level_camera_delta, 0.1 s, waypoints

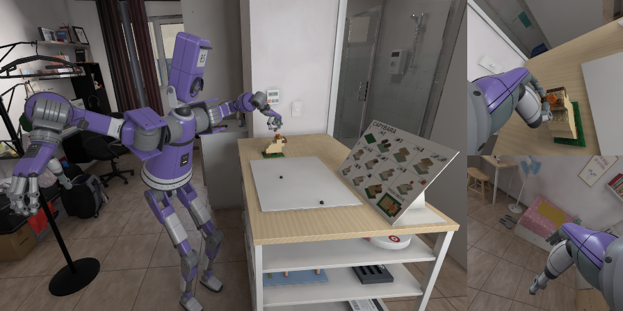R -483 288 498, 0 100 -1, -7 -1 -100, 96, tips 15 -12 123, 21 106 124, 4 106 125, -13 107 122. L 226 393 1330, 0 100 0, -89 0 -47, 3, tips 18 -33 106, 18 -59 108, 7 -44 63, -10 -42 56. Base. Camera 553, -2 38 93, 100 6 0

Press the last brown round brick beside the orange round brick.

R501500500500500500500t500500500 L505510525501495498497t500491496i502510495m500500501r500500500 B500500500
